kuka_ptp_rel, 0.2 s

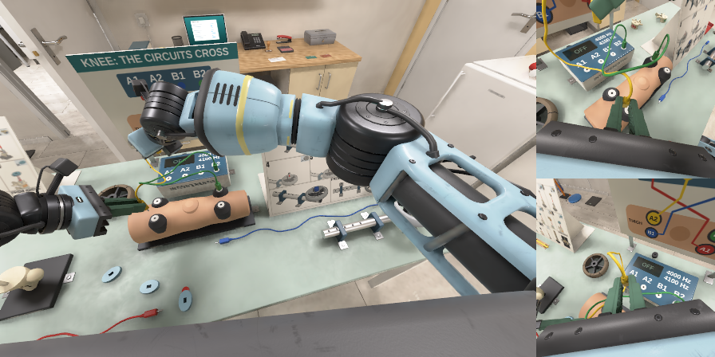R joints 116 -11 -92 64 -114 50 36, 585 242 237, 47 53 -70, 76 -65 1, 12. L joints 129 84 -120 129 -99 30 -1, 458 282 167, 50 -52 -69, -72 -70 0, 12. Torso joints 415. Base. Head -5 50. Camera 186 -6 558, 64 -5 -77, -8 -100 0

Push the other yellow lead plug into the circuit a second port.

R: PTP_REL {A1 0.82, A2 -0.48, A3 2.01, A4 -4.35, A5 3.37, A6 0.02, A7 -5.37}
R: GRIP(0.0)
L: PTP_REL {A1 0.02, A2 -0.05, A3 0.03, A4 -0.05, A5 0.07, A6 0.01, A7 -0.02}
L: GRIP(0.0)
